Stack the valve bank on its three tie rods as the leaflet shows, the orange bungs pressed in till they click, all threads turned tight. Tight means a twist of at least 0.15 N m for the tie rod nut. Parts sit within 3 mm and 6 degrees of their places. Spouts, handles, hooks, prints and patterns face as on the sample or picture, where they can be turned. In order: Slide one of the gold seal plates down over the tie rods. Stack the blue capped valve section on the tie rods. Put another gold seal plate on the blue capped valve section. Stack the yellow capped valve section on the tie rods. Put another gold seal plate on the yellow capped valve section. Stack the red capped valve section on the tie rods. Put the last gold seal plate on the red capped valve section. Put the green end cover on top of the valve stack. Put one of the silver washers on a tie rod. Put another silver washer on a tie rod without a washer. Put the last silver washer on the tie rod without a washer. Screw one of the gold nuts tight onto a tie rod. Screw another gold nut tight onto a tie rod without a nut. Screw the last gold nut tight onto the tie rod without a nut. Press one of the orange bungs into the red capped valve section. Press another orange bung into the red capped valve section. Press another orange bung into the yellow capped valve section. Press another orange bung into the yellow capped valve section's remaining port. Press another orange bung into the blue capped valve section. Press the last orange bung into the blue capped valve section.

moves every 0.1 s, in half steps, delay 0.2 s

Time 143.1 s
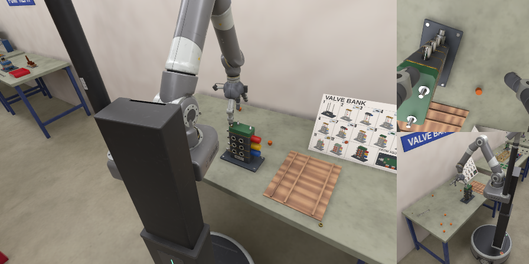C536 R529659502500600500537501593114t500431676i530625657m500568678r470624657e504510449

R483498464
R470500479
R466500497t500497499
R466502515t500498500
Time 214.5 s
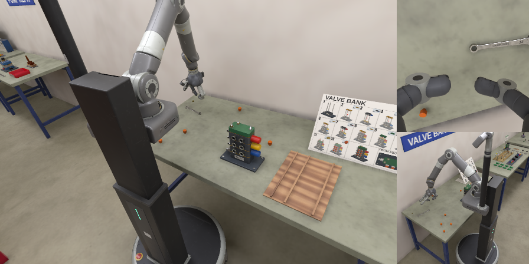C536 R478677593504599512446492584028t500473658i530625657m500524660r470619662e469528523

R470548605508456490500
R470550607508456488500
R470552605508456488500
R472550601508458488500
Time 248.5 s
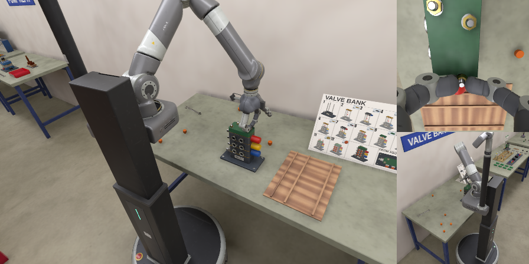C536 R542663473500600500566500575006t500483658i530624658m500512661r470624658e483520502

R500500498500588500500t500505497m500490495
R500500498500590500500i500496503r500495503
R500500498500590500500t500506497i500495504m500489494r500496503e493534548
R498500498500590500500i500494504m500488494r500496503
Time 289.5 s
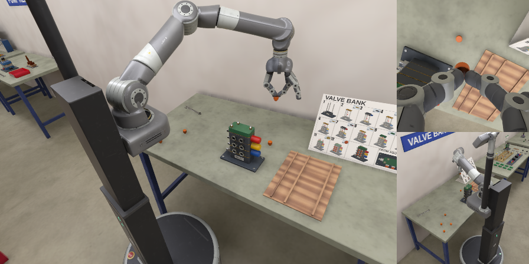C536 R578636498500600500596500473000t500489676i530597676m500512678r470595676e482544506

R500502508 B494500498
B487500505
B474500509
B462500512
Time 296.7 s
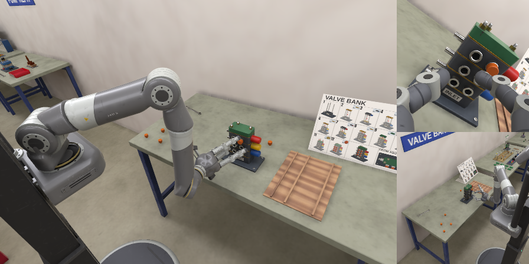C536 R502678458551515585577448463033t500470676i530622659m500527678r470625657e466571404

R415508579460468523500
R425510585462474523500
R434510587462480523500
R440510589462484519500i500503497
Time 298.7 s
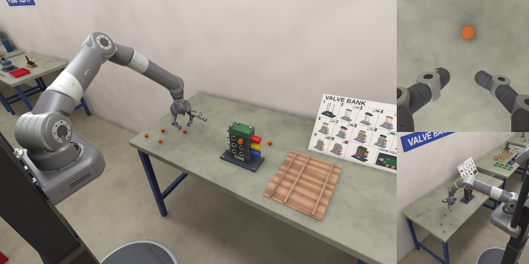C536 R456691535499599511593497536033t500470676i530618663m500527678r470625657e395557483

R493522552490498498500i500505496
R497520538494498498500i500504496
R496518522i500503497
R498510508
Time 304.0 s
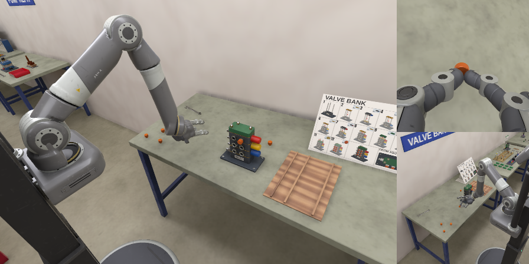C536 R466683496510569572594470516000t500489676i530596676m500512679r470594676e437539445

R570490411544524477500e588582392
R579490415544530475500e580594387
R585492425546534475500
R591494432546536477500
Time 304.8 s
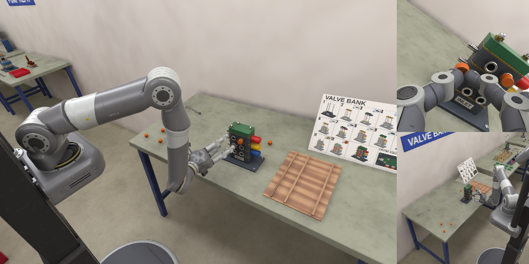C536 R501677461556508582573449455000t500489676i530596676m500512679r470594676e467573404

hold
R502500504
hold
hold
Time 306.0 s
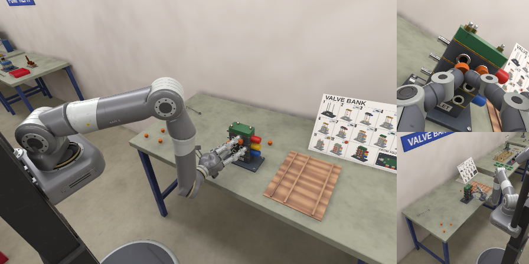C536 R511676458561500579569450448000t500489676i530596676m500512679r470594676e468577401

R514498516
R512500514
R512500514
R510500514
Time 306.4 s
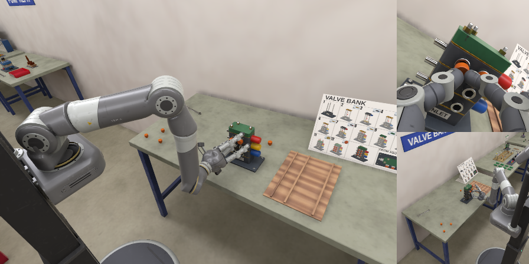C536 R515676463561500579568450447000t500489676i530596676m500512679r470594676e467577405

R510500514
hold
hold
R504500506t500525486i500502499m500461476r500503499
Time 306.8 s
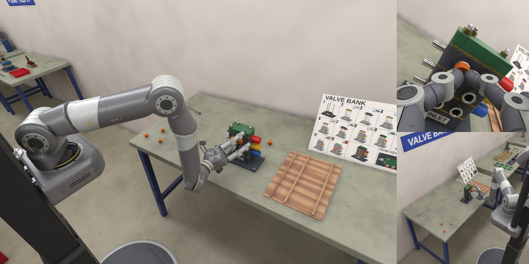C536 R517676465561500579568450447000t500489676i530596676m500512679r470594676e467578406

R502500502t500512493i500513493m500477488r500515493
Rt500497498i500521488m500498497r500524486
Rt500492500i500518489m500506500r500520487
Rt500491501i500516489m500507500r500516489
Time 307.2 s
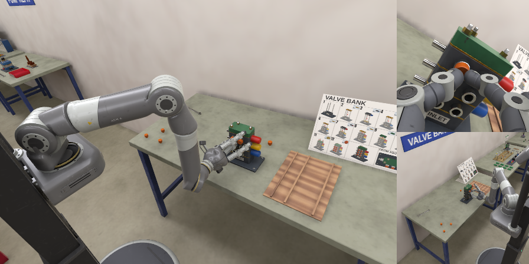C536 R517676465561500579568450447000t500489676i530599674m500512679r470599674e467577406

Rt500490502i500511491m500508501r500510492
R498500498t500491501
R488500484t500488500m500510500
R475500470t500492500i500501499m500508500
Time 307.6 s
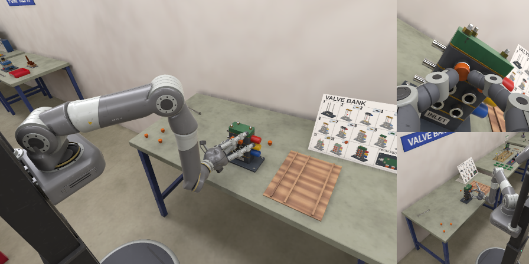C536 R517676465561500579568450447013t500481676i530621660m500517678r470622659e467577406

R455500467500498500500
R436502475498496502500
R414504497488490504500
R394506524478480508500
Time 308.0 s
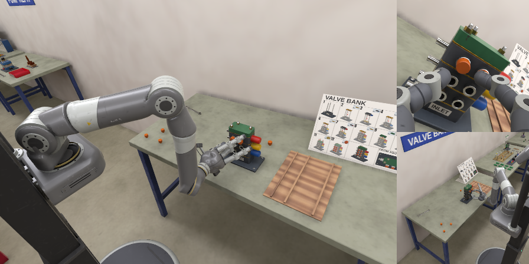C536 R511676460561501579569450448031t500471676i530625657m500526678r470624657e467577403

R391506542470474513500
R393506552466470517500
R397506560464468521500
R401508568464468523500
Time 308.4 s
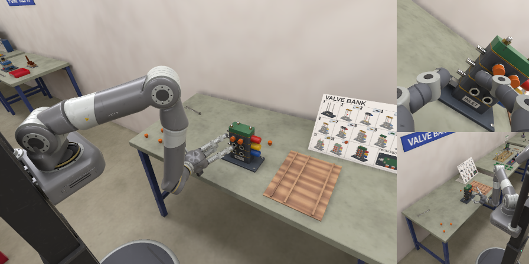C536 R489678464550517585578448464033t500471676i530625657m500527678r470624657e465568408

R405508574464472521500
R409508578464478521500
R413508584464482521500
R418508587464486519500
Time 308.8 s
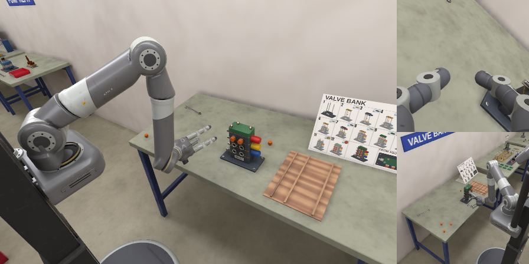C536 R467680478526545585590456496033t500471676i530625657m500527678r470624657e454551429

R424508589464490515500e403442570
R432508587464492513500e409452556
R441510583464494509500e419462547
R447510581464496507500e435474537
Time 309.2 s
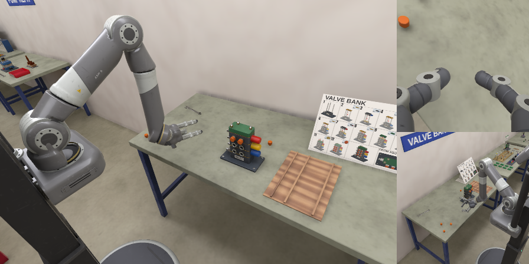C536 R448683497509568573594471516033t500471676i530625657m500527678r470624657e434537447

R453508575466496505500e454486527
R461508569468498503500e478498516
R469508559472498500500e504510504
R475508550476498500500
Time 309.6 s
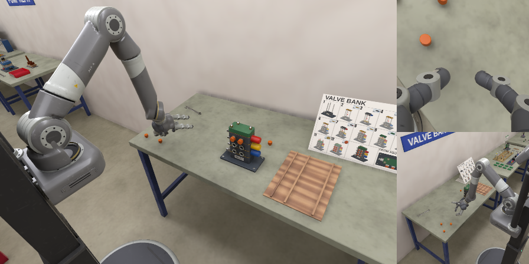C536 R436685515501585553595482526033t500471676i530625657m500527678r470624657e420532456

R479506546478498500500
R483506544480496498500
R481508548478496498500e532548511
R477510554474496498500e518554526
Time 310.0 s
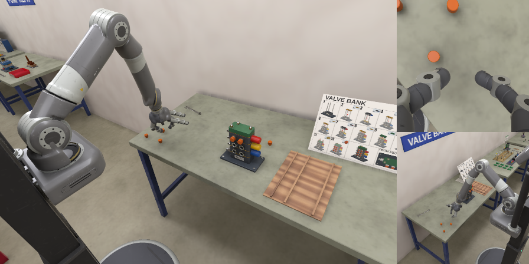C536 R429687527500593536595489529033t500471676i530625657m500527678r470624657e425536455

R477510558474496500500e505562540
R477512558474494500500
R477512558476494498500
R475514560480496498500e487578546
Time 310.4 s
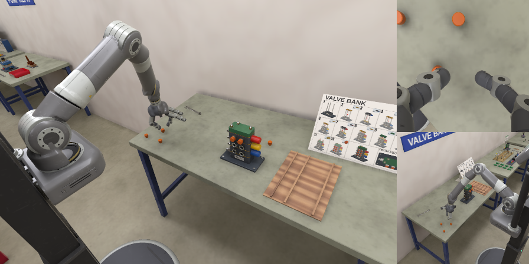C536 R425689539500598518594494533033t500471676i530625657m500527678r470624657e430548460

R477518560486496498500e495588538
R483522556490496498500e485580536
R489520540
R492518522
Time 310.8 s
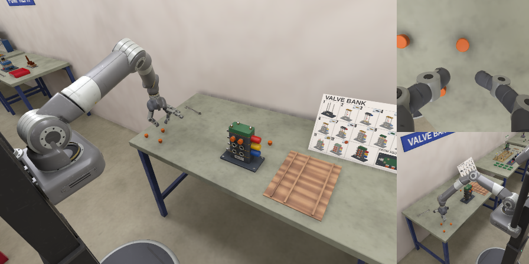C536 R419693552499600502593500537033t500471676i530625657m500527678r470624657e427566470

R496510508
hold
hold
hold
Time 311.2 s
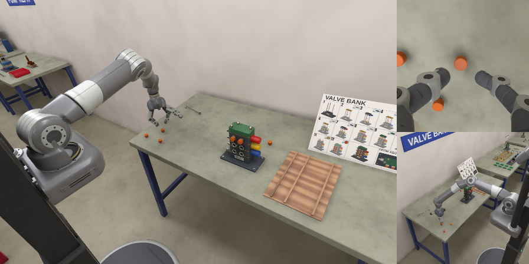C536 R417696558500600500592500538033t500471676i530625657m500527678r470624657e424574475

R500524498t500506500m500495500
R502546496
R500544496t500506500m500495500
R500526498500500500500t500506500m500495500
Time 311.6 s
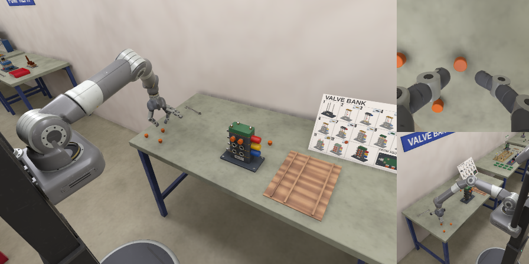C536 R417698558500600500592500538031t500472676i530625657m500526678r470624657e424575475

R500512498t500506500m500495500
Rt500506500m500495500
Rt500506500m500495500
Rt500506500m500495500
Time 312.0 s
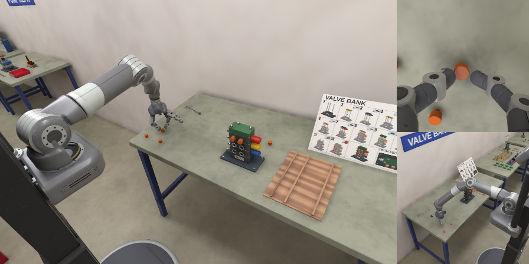C536 R417705557500600500592500538017t500479676i530625657m500519678r470624657e424580476

Rt500506500m500495500
Rt500506500m500494500
Rt500506500m500494500
Rm500494500
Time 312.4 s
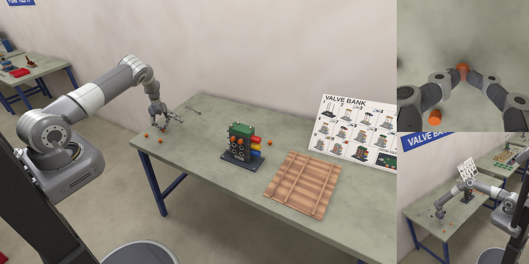C536 R417705557500600500592500538005t500486676i530625657m500514678r470624657e424580476

Rt500510495i500497503m500484492r500497503
Rt500520489i500493506m500469482r500493506
Rt500528483i500493506m500458471r500493506
Ri500492506r500492506
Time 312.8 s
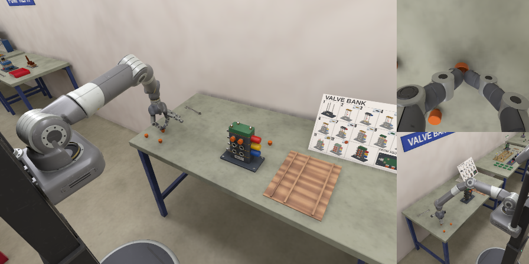C536 R417705557500600500592500538000t500489677i530624657m500511679r470624657e424580476

Ri500492506r500492506
Ri500492506r500492506
Ri500492505r500492505
R500494500i500492505r500492505
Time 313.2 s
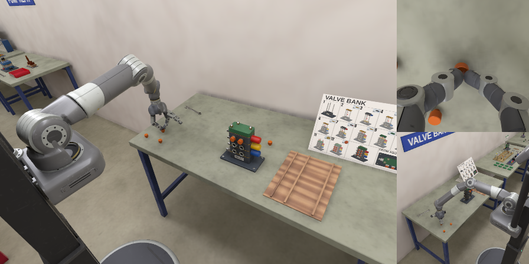C536 R417705557500600500592500538000t500489676i530615665m500511679r470615665e424580476

R500484498i500492505r500492505
R502472498i500492505r500492505
R506464494r500493504
R522460474500502496500
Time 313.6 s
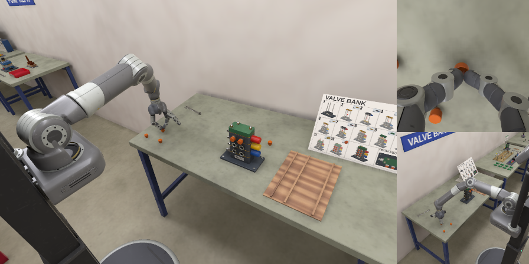C536 R417703557500600500592500538000t500489676i530605671m500511679r470605671e424579476

R541460451502504490500
R555468437506506480500
R557476431508508474500e486408476
R555482429511512468500e460408489
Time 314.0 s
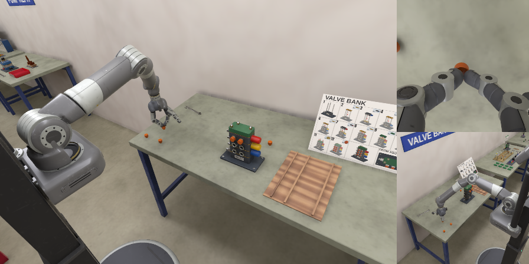C536 R422695551504600501593496537000t500489676i530600675m500511679r470599675e428568471

R555486429513514464500
R553490431513516466500
R553492435515516468500
R549494441515514470500
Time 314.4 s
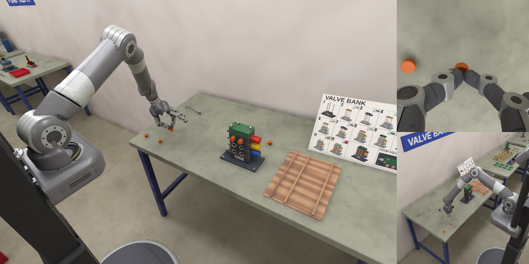C536 R435691536528596508592471527000t500489676i530599675m500511679r470598675e421549467

R545494445516512474500
R543496447516512476500
R545496447518512478500e494502504
R549498445522512478500e520508498
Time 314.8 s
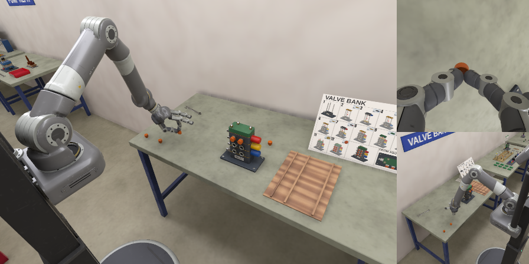C536 R447689522549586515585449513000t500489676i530599675m500511679r470598675e406540470

R553498439526512480500e534516493
R557498433530512479500e548522489
R561498429534510479500
R567498425538506481500
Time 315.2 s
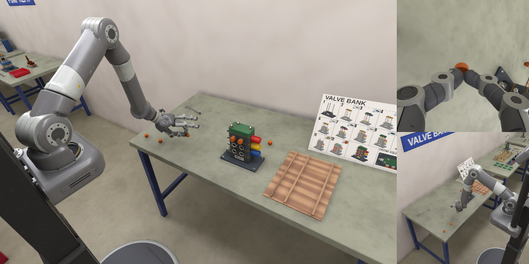C536 R458688510563574523576436496000t500489676i530599675m500511679r470598675e409541470

R571498423542504483500
R573500419544500485500
R573502421544496487500
R573502423544490489500
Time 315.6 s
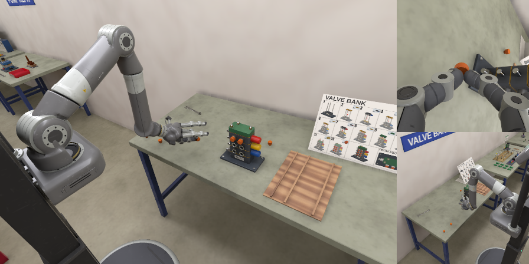C536 R473687494574556537566430473000t500489676i530599675m500511679r470598675e424550466

R573502423544486489500
R573502423544484489500
R575502425542482489500
R579504423540480489500
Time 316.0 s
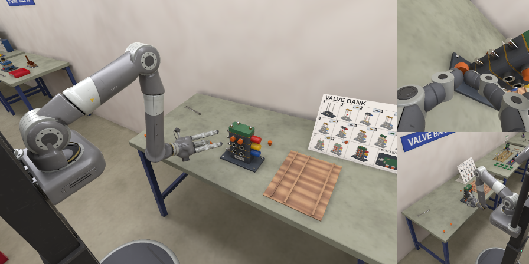C536 R488687477575535557563437455000t500489676i530599675m500511679r470598675e446565452

R581504423538478489500e560582381
R587502422530480491500e540568399
R589502430520486494500e525552424
R565500457510492494500
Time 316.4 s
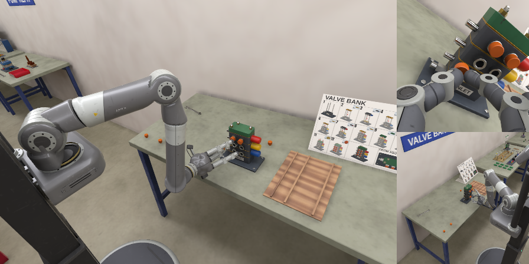C536 R504687461566510574567447447000t500489676i530599675m500511679r470598675e463583426

R536500485
R516500500500502500500
hold
hold
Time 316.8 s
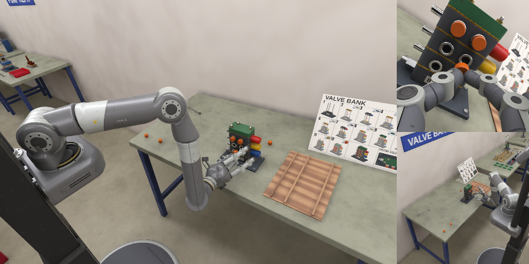C536 R518687452560500580569450448000t500489676i530599675m500511679r470598675e466590415

hold
hold
R512498514
R524496526
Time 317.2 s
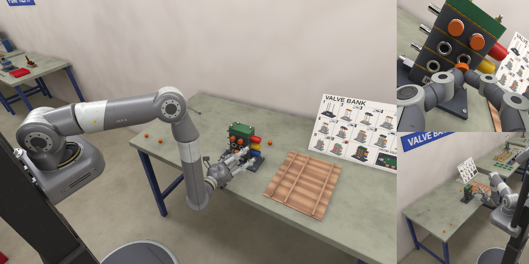C536 R519687452561500579569450447000t500489676i530599675m500511679r470598675e466590416

R524498526
R516498520
R510498514
R512498514
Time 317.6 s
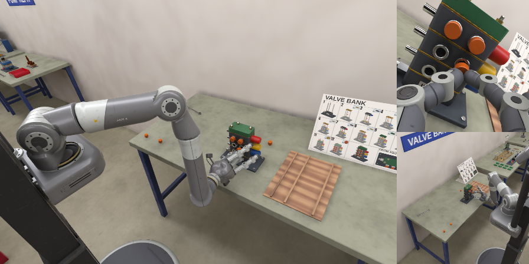C536 R523686456561500579569450447000t500489676i530599675m500511679r470598675e466590418

R510500514500500498500
R510500514
hold
hold
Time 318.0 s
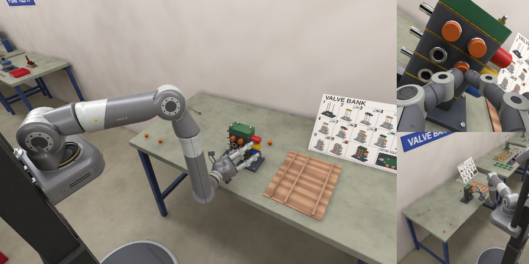C536 R525686458561500579569450447000t500489676i530599675m500511679r470598675e465590420

R504498506t500525485i500503498m500461475r500501499
R502498504t500513492i500512493m500478487r500512493e500498508
Rt500498498i500519487m500498497r500521487e500502510
Rt500492500m500507500r500522485
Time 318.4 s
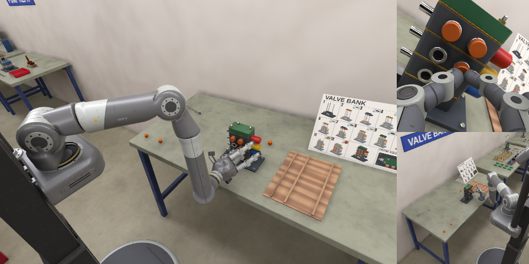C536 R525686458561500579568450447000t500488676i530600675m500511679r470598675e465591420

Rt500491501i500511491m500507500r500513490
R500500502t500490502i500509492m500507501r500506495
R498500498t500491501m500504500r500505496
R488500484t500484500m500510500
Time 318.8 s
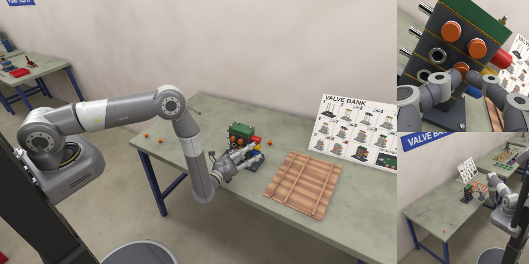C536 R525686459561500579568450447008t500484675i530618662m500515678r470620661e465591421

R473500470t500491500i500502499
R453500469t500495500
R434500481500500500500
R410502516t500501500
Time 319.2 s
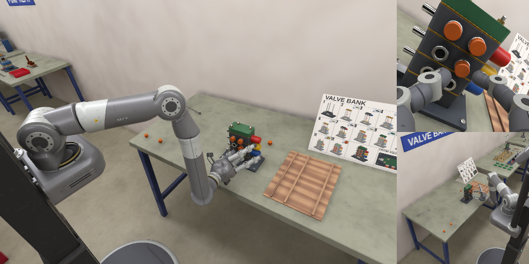C536 R522686456561500579568450447030t500471676i530625657m500524678r470622659e466590418

R395502546
R391504564500500500500e493506536
R393504572498502502500
R397504576490512512500
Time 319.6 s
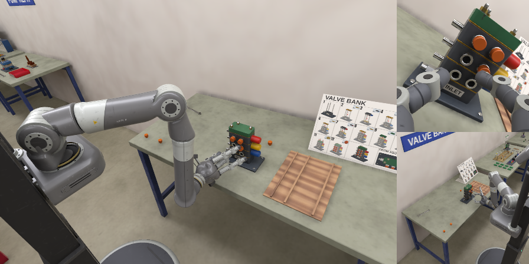C536 R504686458562500579568449447033t500470676i530625657m500527678r470623659e466589416

R405500572482522524500e473458570
R409498572475532532500e458428595
R413498574467538537500e442406601
R415498573463536539500e430396593
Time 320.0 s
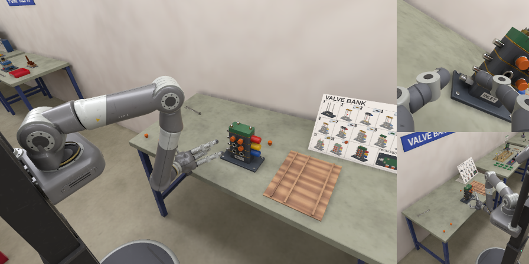C536 R481687474568512572567452444033t500471676i530625657m500527678r470623659e462585429

R415500569461532537500e423398579
R417500571461526539500e423406559
R417502575463522541500e437418537
R417502579465516547500e456434515
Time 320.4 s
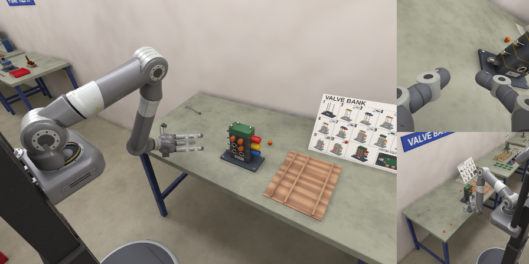C536 R463688489576548544564454439033t500471676i530625657m500527678r470623659e448565449

R417502581469510553500e474452500
R423504579475506556500e496476490
R431506573479504558500e516502484
R441506569483506556500e532528481
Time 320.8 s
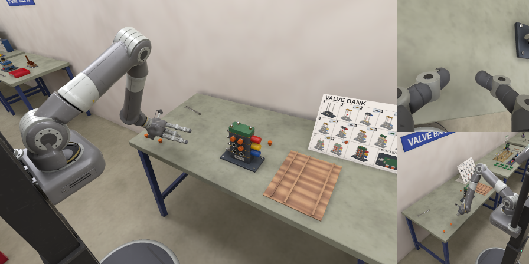C536 R443690505558579518571461442033t500471676i530625657m500527678r470623659e438551454

R447508565487508554500
R443516565491508550500
R441522567493510544500
R459524547494506526500
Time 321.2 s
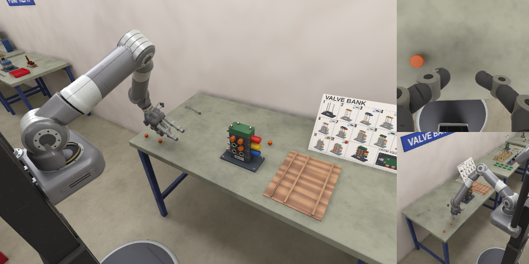C536 R427692519522598504580485442033t500471676i530625657m500527678r470623659e442556452

R482522522498502510500
R498512506
hold
hold
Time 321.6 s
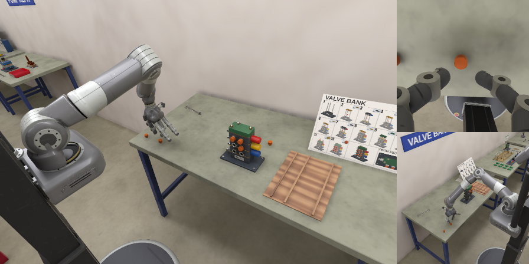C536 R417696529501600499580499440033t500471676i530625657m500527678r470623659e444568456

hold
R500500500
hold
R500512500t500506500m500495500
R500534498
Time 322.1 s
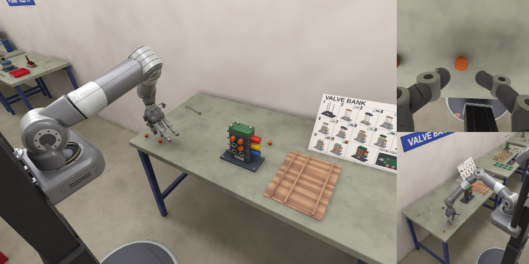C536 R417697530501600500579499439033t500471676i530625657m500527678r470623659e444568456

R500542498m500495500e504536506
R500532498t500506500m500495500e504530504
R500518500t500505500m500495500e502512500
Rt500505500m500495500e500502500
